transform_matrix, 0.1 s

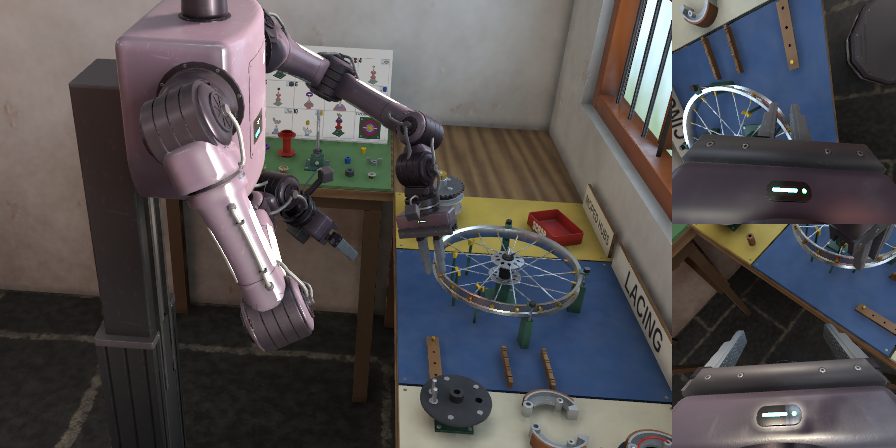R 259 158 171, 49 44 -75, 67 -74 0, 110. L 471 137 137, 26 -25 -93, -90 30 -33, 17. Base. Camera 314 -1125 952, -3 87 -50, 100 6 4
right matrix: 0.562 0.668 0.488 0.259 0.504 -0.744 0.439 0.158 0.656 -0.001 -0.754 0.171; gripper: 0.110
left matrix: -0.362 -0.895 0.260 0.471 -0.921 0.300 -0.249 0.137 0.145 -0.330 -0.933 0.137; gripper: 0.017
base: 0.000 0.000 0.000

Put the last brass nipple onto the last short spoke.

right matrix: 0.562 0.669 0.487 0.259 0.504 -0.744 0.440 0.158 0.656 -0.001 -0.754 0.171
left matrix: -0.116 -0.956 0.270 0.472 -0.938 0.016 -0.346 0.114 0.326 -0.294 -0.898 0.128
